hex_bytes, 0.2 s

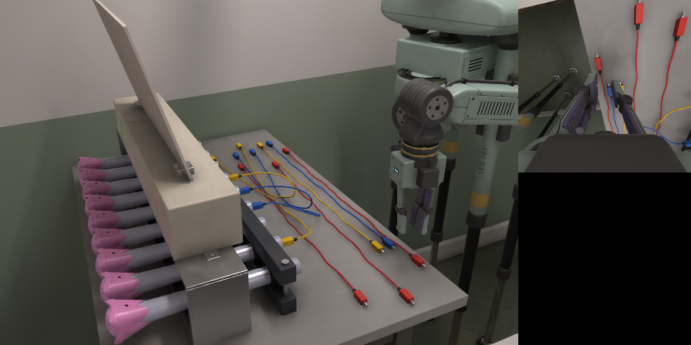R 275 514 785, 0 100 0, -97 0 -23, 23. Base. Camera 600, -2 45 89, 100 4 0

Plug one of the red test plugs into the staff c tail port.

8667928B27FA7F86C4CE8800800800
